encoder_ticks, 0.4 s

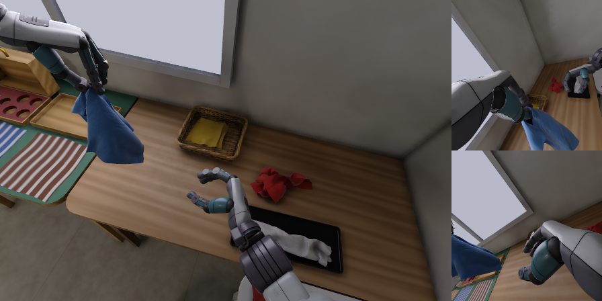R joints 88 62 -75 122 54 -15 95, 661 -39 230, -5 93 -37, 100 6 0, 37, tips 21 29 153, 30 87 154, 6 87 154. L joints 123 71 -72 115 99 -60 12, 675 240 432, 8 -23 -97, -78 59 -20, 0, tips 21 -47 154, 29 -64 155, 6 -61 154. Torso joints 409. Base. Camera 441 -191 777, 54 22 -81, 46 -89 7
3053,2755,1198,3441,2660,1878,3130,37,21,29,153,30,87,154,6,87,154,3448,2851,1229,3360,3173,1371,2183,0,21,-47,154,29,-64,155,6,-61,154,409,0,0,2048

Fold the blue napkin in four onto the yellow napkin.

3013,2741,1236,3431,2621,1881,3164,38,21,29,153,30,87,154,6,87,154,3467,2836,1222,3396,3071,1355,2342,0,23,-65,148,29,-51,150,6,-58,152,409,0,0,2048
